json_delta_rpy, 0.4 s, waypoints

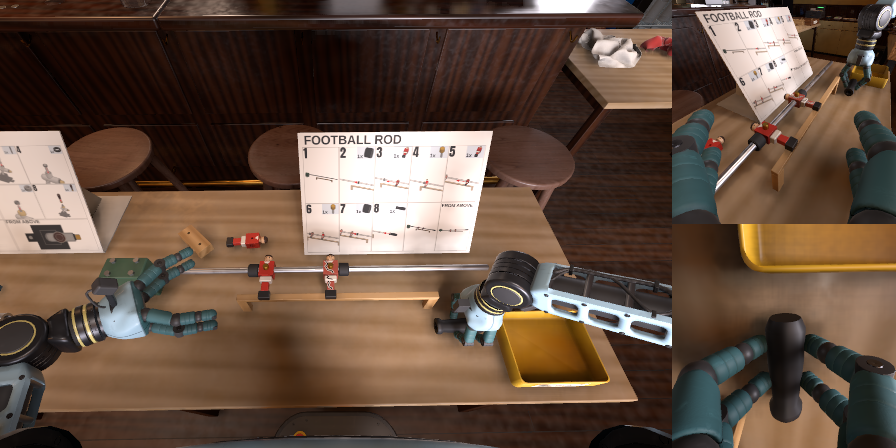R 334 -276 27, 0 0 -100, -100 -1 0, 26, tips 19 -20 130, 19 22 130, -19 21 130, -19 -18 130. L 343 239 193, 49 -83 -27, -86 -51 0, 112, tips 19 66 131, 19 -66 131, -19 -66 131, -19 66 131. Base. Head 0 54. Camera 124 -1 691, 58 0 -81, 0 -100 0

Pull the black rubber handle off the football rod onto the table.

{"right": {"position": {"x": 0.0, "y": -0.2, "z": -5.1}, "rotation": {"roll": 0.1, "pitch": -0.1, "yaw": 0.0}, "grip": 0.10, "thumb": {"thumb_x": 0.0, "thumb_y": 13.0, "thumb_z": -4.6}, "index": {"index_x": 0.0, "index_y": -21.5, "index_z": -7.9}, "middle": {"middle_x": 0.0, "middle_y": -21.2, "middle_z": -8.5}, "ring": {"ring_x": 0.0, "ring_y": 20.4, "ring_z": -8.4}}, "left": {"position": {"x": -0.4, "y": 0.1, "z": 0.1}, "rotation": {"roll": -0.1, "pitch": 0.0, "yaw": 0.0}, "thumb": {"thumb_x": 0.0, "thumb_y": 0.1, "thumb_z": 0.0}, "ring": {"ring_x": 0.0, "ring_y": 0.1, "ring_z": -0.1}}, "base": {"forward": 0.1, "left": 0.0, "turn_left": 0.0}, "head": {"pan": 0.1, "tilt": -0.1}}
